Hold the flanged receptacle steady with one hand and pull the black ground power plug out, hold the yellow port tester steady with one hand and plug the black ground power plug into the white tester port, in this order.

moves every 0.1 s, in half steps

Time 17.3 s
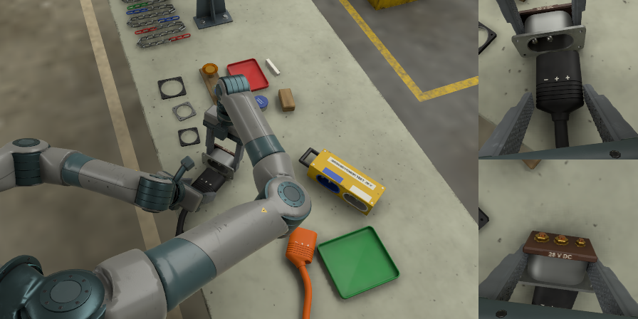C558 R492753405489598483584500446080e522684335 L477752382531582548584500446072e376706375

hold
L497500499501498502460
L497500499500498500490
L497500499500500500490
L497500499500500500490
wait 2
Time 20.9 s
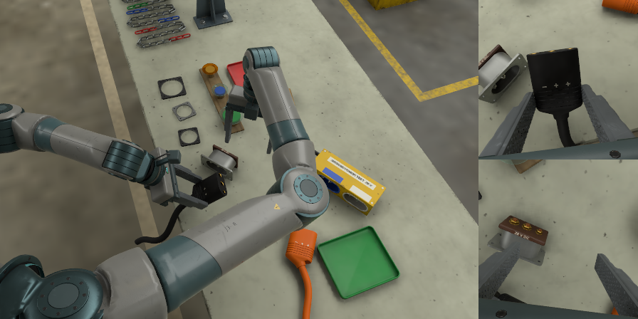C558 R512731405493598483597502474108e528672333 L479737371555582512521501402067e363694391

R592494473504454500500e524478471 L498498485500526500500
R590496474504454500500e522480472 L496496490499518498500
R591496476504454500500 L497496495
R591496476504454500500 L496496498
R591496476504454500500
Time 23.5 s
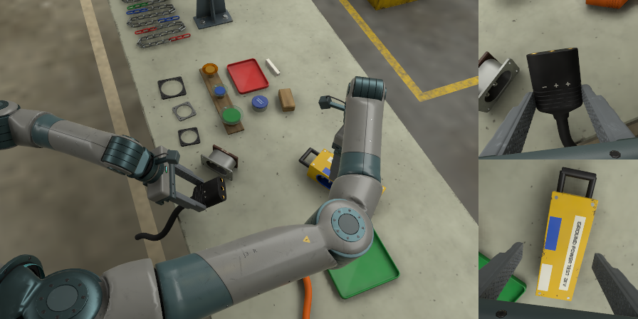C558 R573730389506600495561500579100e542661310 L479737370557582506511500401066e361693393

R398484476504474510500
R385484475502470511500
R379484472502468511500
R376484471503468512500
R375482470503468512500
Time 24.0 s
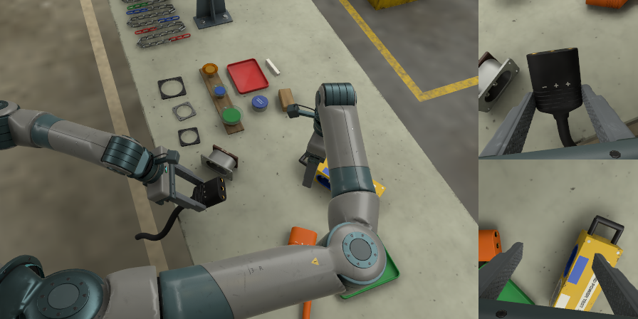C558 R551728384501600498543502590100e545662300 L479737370557582506511500401066e361693393

R373482471504468514500
R373484471503468512500e504498481
R373484471503468512500e503498486
R376484471503468512500e502498492
R375484470503468512500e501500497
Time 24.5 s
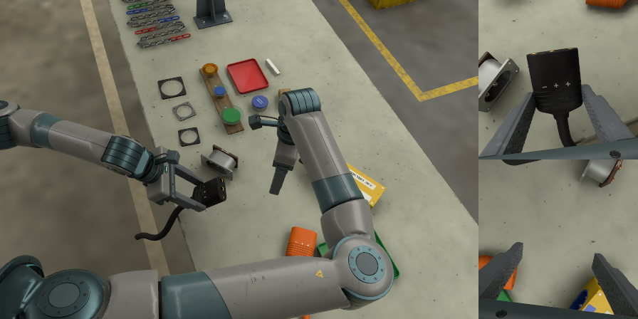C558 R526725378493600500522501598100e547661295 L479737370557582506511500401066e361693393

R375488470503468512500
R373490471503468512500
R374496472501468513500
R377504473501468513500
R393524475502472511500
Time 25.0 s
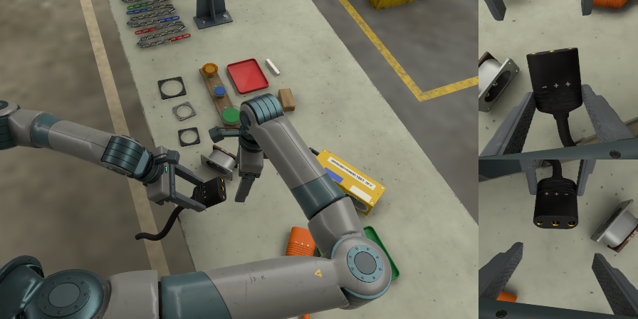C558 R501724373486599500499500600100e546663296 L479737369557582506511500401066e361693393

R412540480503480508500
R439552486501488506500
R461556491
R479548497
R489536497
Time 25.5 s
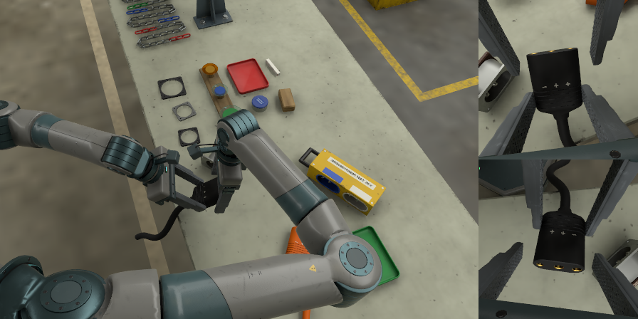C558 R489734370482598499490499599100e545668298 L479737369557582506511500401066e361693393

hold
R496508498
hold
hold
hold
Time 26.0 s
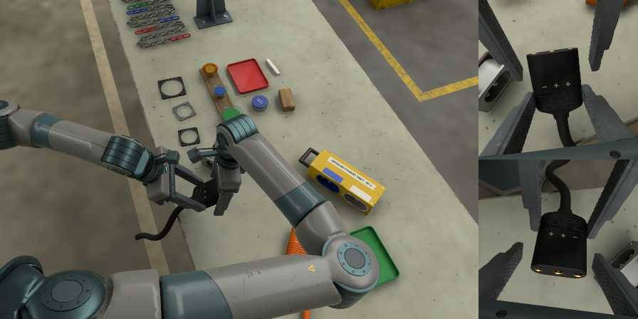C558 R489737370482598499490499599100e545669298 L479737369557582506511500401066e361693393

R496498498500500500460
R496498498500500500460
R496496498500500500460
R496496498500500500460
R498496497500500500490
R498498497500500500490
R498498497500500500490
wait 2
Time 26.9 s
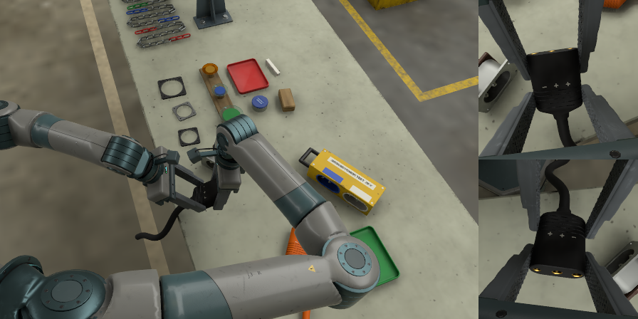C558 R489737370482598499490499599069e545669298 L479737369557582506510500401066e361693393

hold
hold
L498498501500498500526
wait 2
R497494499
R500496500499500503500
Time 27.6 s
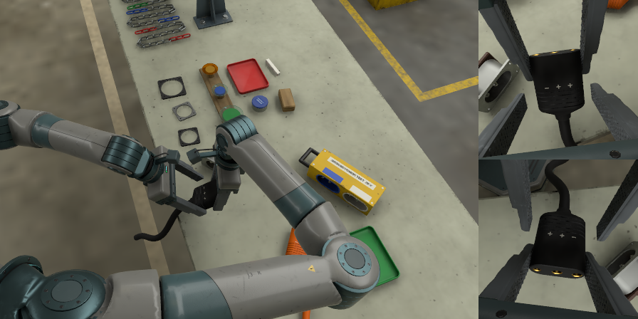C558 R489737370482598499490499599069e545669298 L479737370557582506511500401092e361693393

R504500500500500507500 L501502497
R512506500499500513500 L505504497502500499500
R518514498498500520500 L512510497502500496500
R525520499497500525500 L522514498500500493500
R531528497497500530500 L531522497501500490500
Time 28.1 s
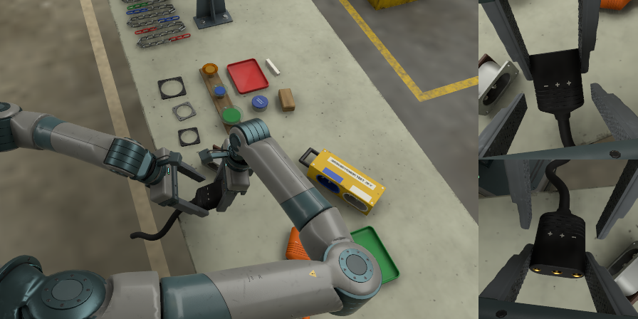C558 R491740370472596498490500599069e545670294 L481739369558581507511500401092e362694392

R538532497498498534500 L540528496501500487500
R543536497497498537500 L547532496503500486500
R548538498497500540500 L553534498502500485500
R548538498496500538500e494522501 L556538498501500483500e520542464
R548536498497500537500 L556538498501500483500e521542461
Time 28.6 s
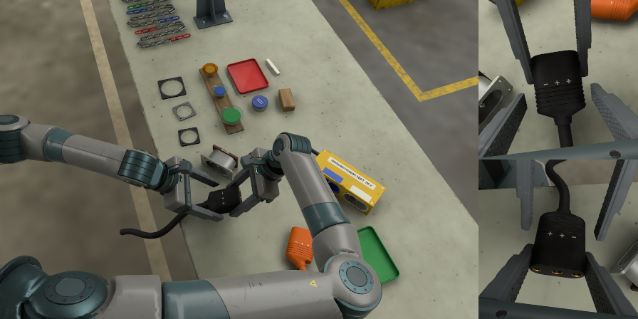C558 R500748370447585494489500599069e545673291 L491746369565576507511500401092e365700386

R544534499498500534500 L554538497501500483500e522540460
R539528499499500529500 L548532498502500485500e521532466
R529522498499500522500 L538524497501500487500e518526472
R521514499500500514500 L526516496502500492500
hold
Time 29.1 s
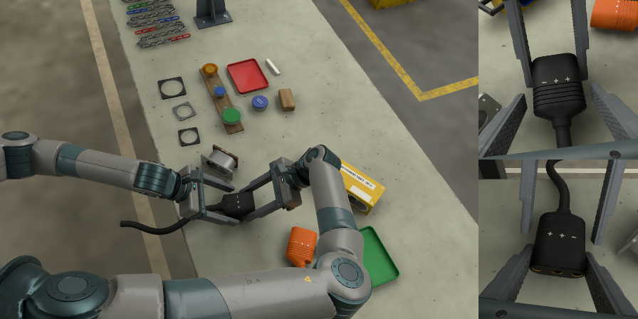C558 R508754370432573493489499599069e543679294 L501753369572569508511500401092e369707380

L503502498
hold
hold
hold
hold
L497498499500500500460
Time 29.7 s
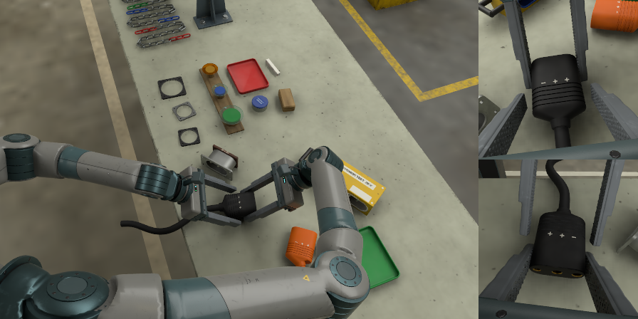C558 R508755370431572493489499599069e542679294 L502753369572569508511500401092e369707379

L497496499500500500460
L497496499502500499460
R499496498 L497496499502500499490
L498496497502500499490
L498498497499500498490
hold
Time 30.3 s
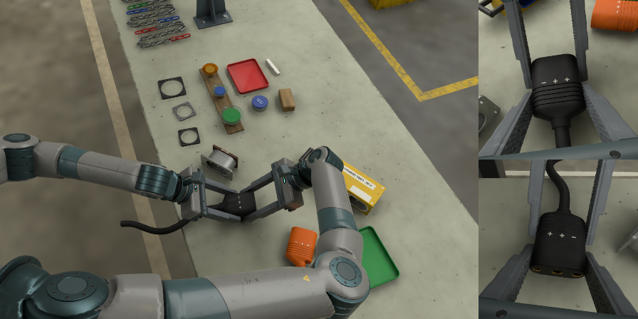C558 R508755370431572493489499599069e543679294 L502753369572568508511500401070e369707379

hold
L497496499
hold
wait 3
R499496498501500502539
hold
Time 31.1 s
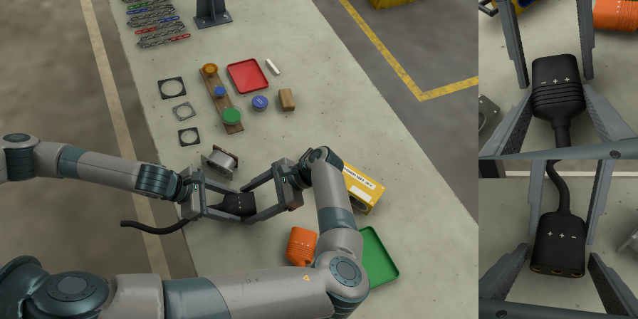C558 R508754370431572493489499599102e542679294 L502754369572568508511500401070e369707379

hold
hold
R499494498 L498494497502500499500
R503488498499500498500
R513474499
R524460501 L497496499
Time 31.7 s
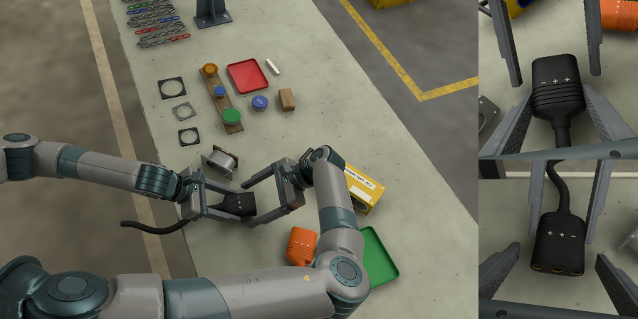C558 R509753370431572493489500599108e543679294 L502753369572569508511500401070e369707380

R542446507498502497500
R561436511496508490500
R577438518494516483500
R588448523493522474500
R589460525491526470500
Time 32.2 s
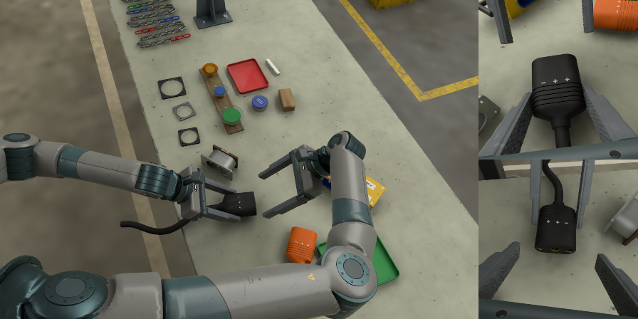C558 R522742373436577495496503600108e544673295 L502753369572569508511500401070e369707380

R590468527492530468500
R587474526490530466500
R585478527490530466500e502470518
R582480526489530464500
R581482525489530464500
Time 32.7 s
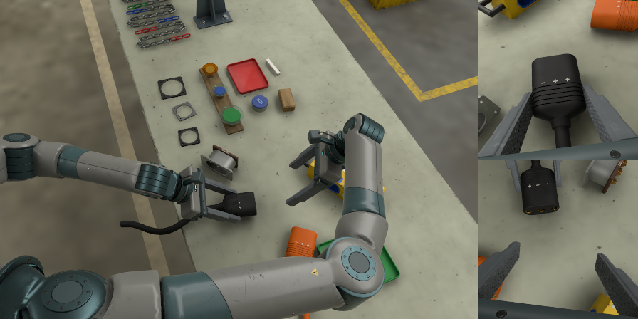C558 R541737379455589501519508598108e545667297 L502753369572569508511500401070e369707380

R580482523489530464500
R580484523490530466500
R580482523490530466500
R580482523490530466500
R579482521489530464500
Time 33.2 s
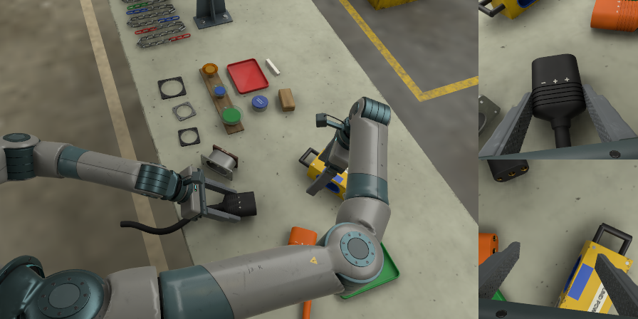C558 R558734384478597501541508591108e545663302 L502753369572569508511500401070e369707380

R579482521489530464500
R577482521490530466500
R570482518490528469500
R561484514492524472500
R548486513493518478500
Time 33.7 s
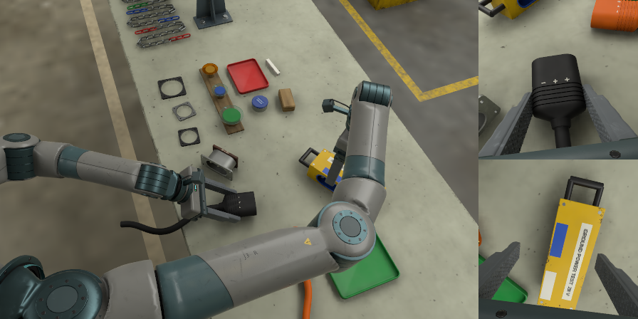C558 R573731388499600496560503580108e542661311 L502753369572569508511500401070e369707380

R533490508497512483500
R517492504
R507494500499504494500
hold
hold
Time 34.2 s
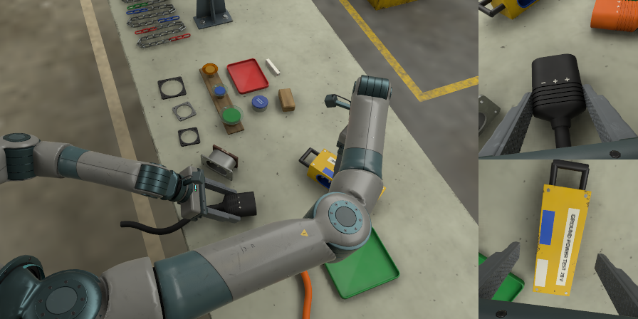C558 R578730390506600494565500576108e541660314 L502753369572569508511500401070e369707380

hold
R498512497
R500530496
R500552493e493518511
R501564494
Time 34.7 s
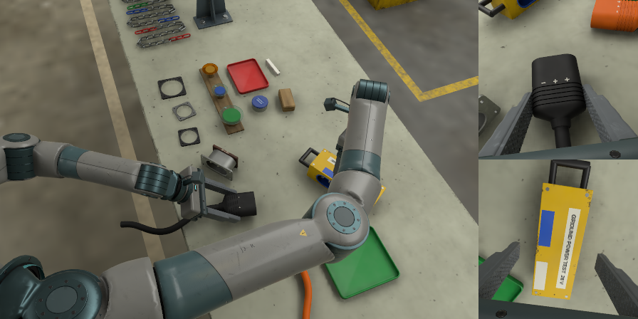C558 R578735389507600494565500576108e541662314 L502753369572569508511500401070e369707380

R501570494
R501570494
R501562494
R500552493
R500538496
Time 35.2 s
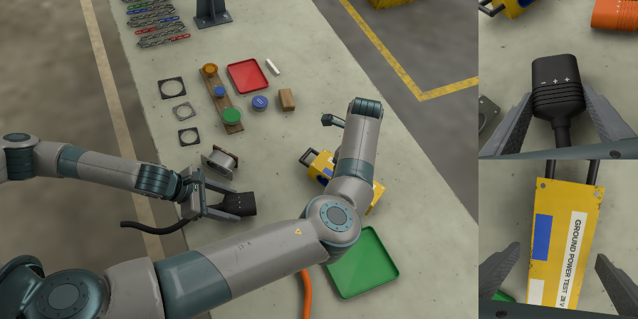C558 R579749389506600494565500576108e539667316 L502753369572569508511500401070e369707380

R500528496
hold
R496506498
hold
hold
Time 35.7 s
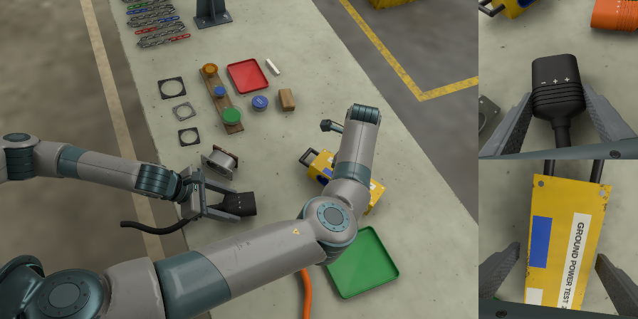C558 R580753388507600494565500576108e538669316 L502753369572569508511500401070e369707380

hold
R498496497
hold
hold
R497494495
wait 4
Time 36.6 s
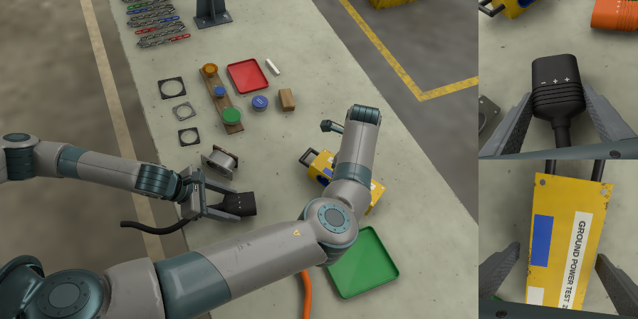C558 R580753388507600494565500576108e539669316 L502753369572569508511500401070e369707380

R497498499500500500460
R497496499500500500460
R497496499500500500460
R496496498500500500460
R496496498502500499490
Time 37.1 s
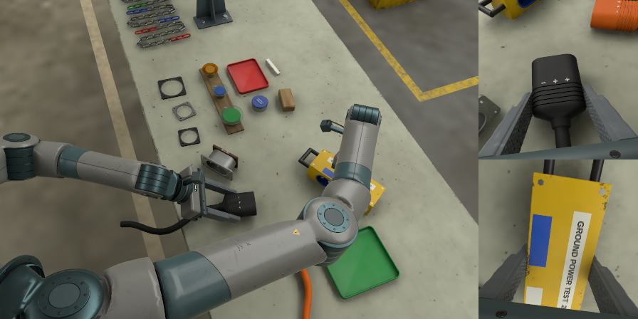C558 R580753388507600494565500576074e538669316 L502753369572569508511500401070e369707380

R496496498502500499490
R496496498500500500490
hold
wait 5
R496476498
R494456499502502499500
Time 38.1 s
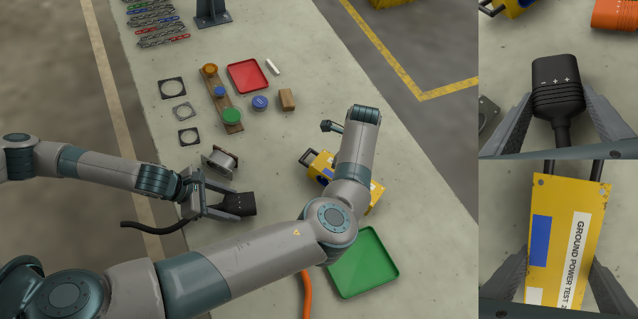C558 R580753388506600494565501576075e539669316 L502754369572569508511500401070e369707380

R478436499502510499500
R457426499502518499500
R431432496500530500500
R415450496500538500500
R404468497500544500500e506494487
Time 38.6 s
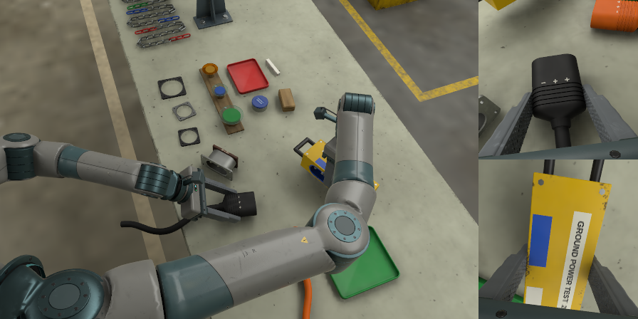C558 R571742388506600494575499566075e542665311 L502753369572568508511500401070e369707380

R399480497500546500500e504498491
R396488496501546502500e502502496
R396490496499546503500e499506498
R396496496499546503500e497510502
R397500498500546500500e495512508
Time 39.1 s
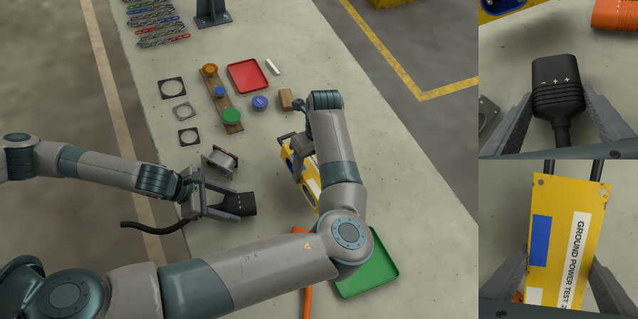C558 R551741387504600492592500538075e543665308 L502753369572569508511500401070e369707380

R402508498500544500500e494516509
R411518497500540500500e492522510
R431534496501530502500e492524510
R456546497501520502500e490528511
R476548496e492522510
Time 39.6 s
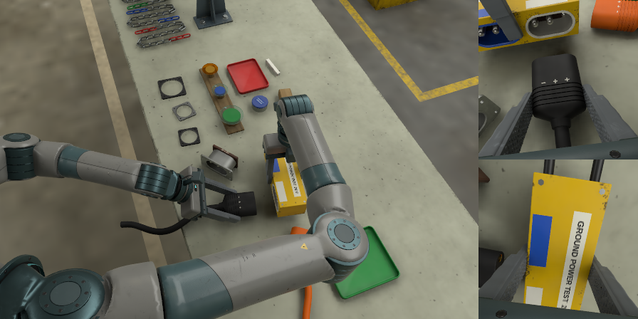C558 R535747387501600492599500513075e542669308 L502753369572569508511500401070e369707380

R490536499
R494518499
R496504498
hold
hold
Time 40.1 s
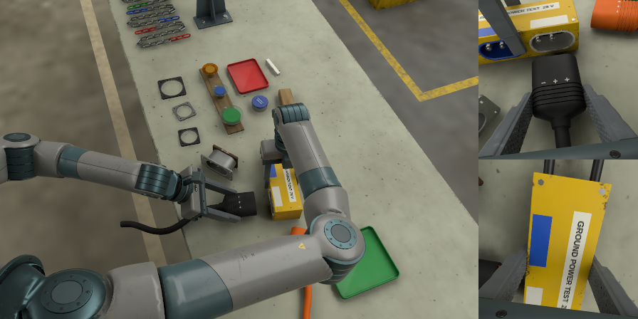C558 R534753387501600492599500511075e541671309 L502753369572569508511500401070e369707380

hold
hold
hold
R496492500
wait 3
R497492499
hold
hold
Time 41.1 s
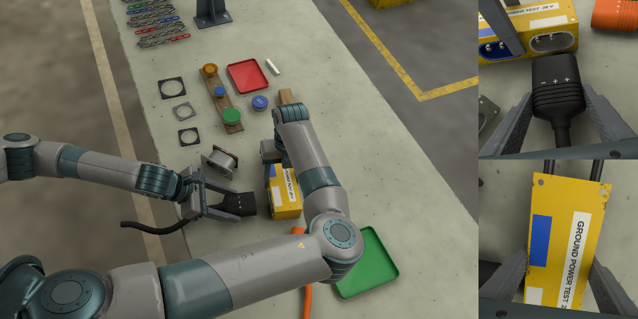C558 R534753387501600491599500511075e541671309 L502753369572569508511500401070e369707380

R497496499500500500533
hold
hold
R498500497
R499498494501500502500
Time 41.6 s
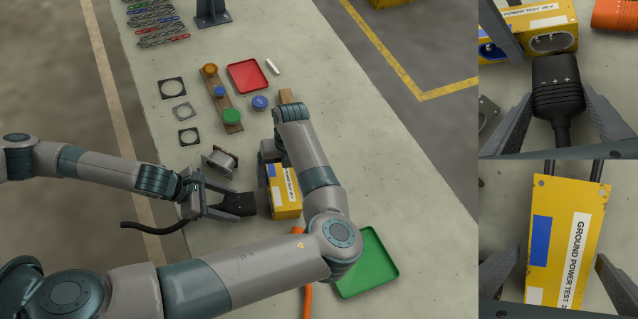C558 R534753388501600491599500511108e541671309 L502753369572569508511500401070e369707380

R499492491505500504500
R498484485510500508500
R499478479514498515500
R499474472517496520500 L499496498
R500470467523496526500 L502496499
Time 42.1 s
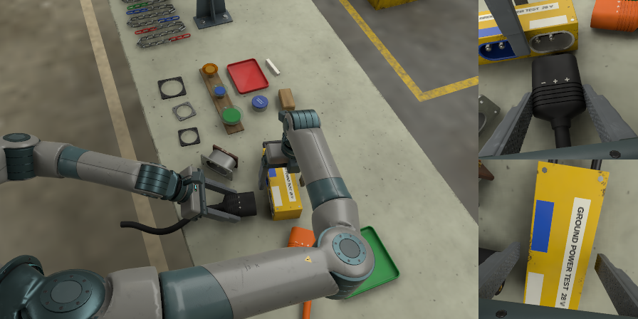C558 R534750384492600499599508513108e543670302 L502754369572569508511500401070e369707380

R500472462525496529500 L504496500
R499478461528496530500 L507496500500500500500
R499486461528496530500 L509496499
R499496461526496531500 L510496501
R501500464525498529500 L510496501
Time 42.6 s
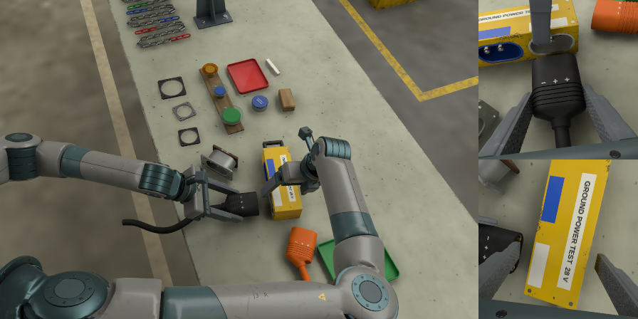C558 R534747376471594517595526519108e547666283 L504754369572569508511500401070e371706379

R502502468523498526500 L510496501500498500500
R500502474520498521500 L508496502
R501500478515498517500 L506496501
R499500484509500511500 L503496501
R499498491506500506500
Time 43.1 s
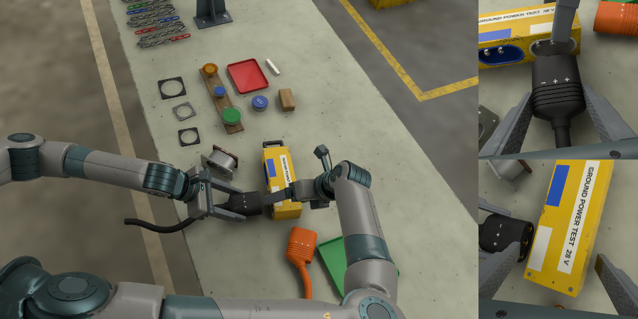C558 R535748372459587527590535524108e548664274 L505754370571570508511500401070e373705379

hold
hold
R496498498
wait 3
L499494498
hold
hold
R499496498500500500464
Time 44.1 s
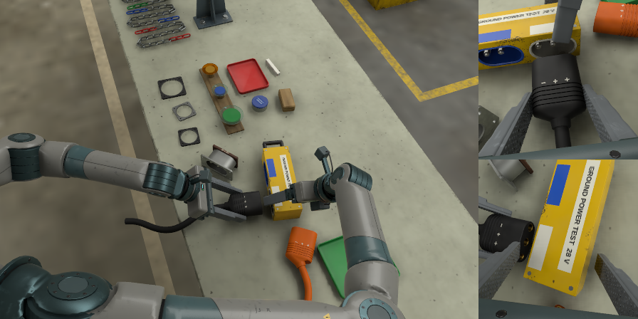C558 R535748372458587528590536524108e548663273 L506754370571569508511500401070e373705379

R498496497 L504494500
L509496499
R498496497 L513496499
L514496500
R496498498 L514496500
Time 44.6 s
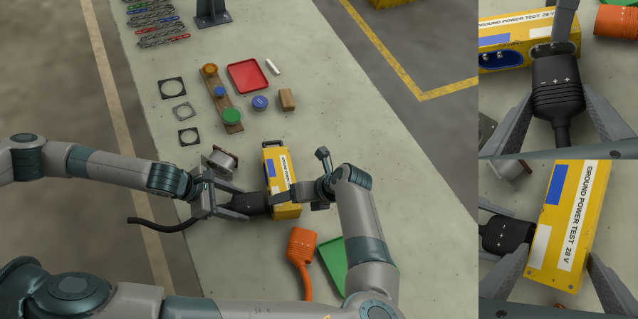C558 R535748371459587528591535523083e548663272 L508754370571569508511500401070e375705378

R494500499500498500500 L514494500
R494500499501498497500 L512496500
L509496499
hold
hold
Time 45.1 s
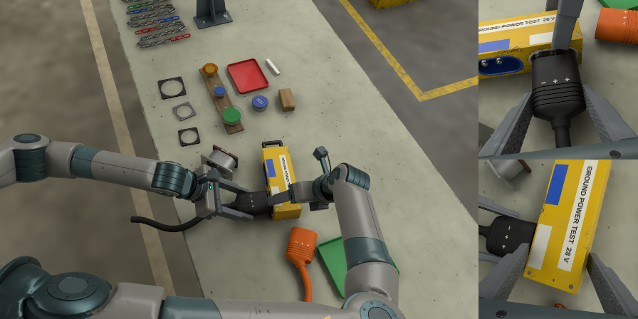C558 R535748371461588528591533523083e548663272 L510754370572569508511500401070e378704377

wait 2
L501496497
L503496498
L506496499
L509496499
L512496500
